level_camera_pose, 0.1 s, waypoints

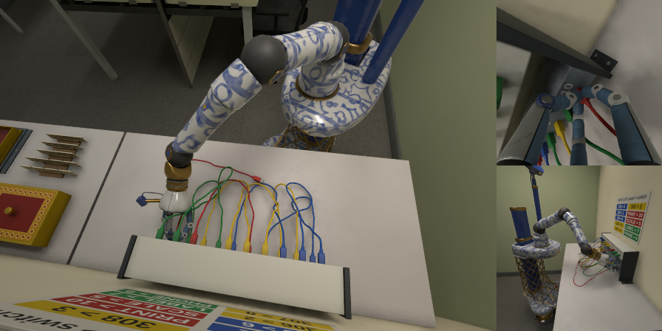R -256 684 92, -15 56 -81, 8 83 56, 3, tips 0 -2 142, 12 6 145, -12 5 145. Base. Camera 1566, -5 90 42, 100 5 0
R436671273485556419508583556003t500500500i500500500m500500500 B500500500

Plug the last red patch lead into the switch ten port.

R436672272485556419508583556025t500518487i470484476m531483475
